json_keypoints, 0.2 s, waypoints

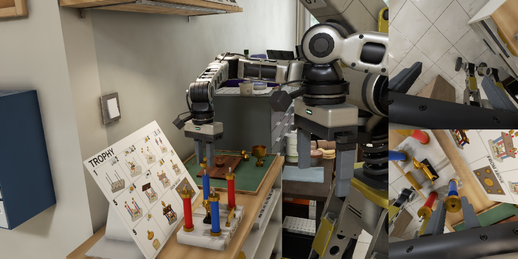R 447 -133 176, 1 0 -100, 62 -78 0, 28. L 342 344 305, 0 0 -100, 0 -100 0, 110. Base. Camera 629 843 535, -15 -96 -25, -98 17 -6
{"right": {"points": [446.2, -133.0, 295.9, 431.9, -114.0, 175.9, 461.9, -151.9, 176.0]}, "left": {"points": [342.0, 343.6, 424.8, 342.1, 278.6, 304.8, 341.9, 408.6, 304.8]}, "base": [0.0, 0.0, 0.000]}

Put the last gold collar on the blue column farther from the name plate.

{"right": {"points": [446.3, -133.0, 276.7, 433.9, -116.2, 156.7, 460.2, -149.5, 156.8]}, "left": {"points": [341.8, 343.6, 424.9, 341.9, 278.7, 304.9, 341.7, 408.7, 304.9]}}
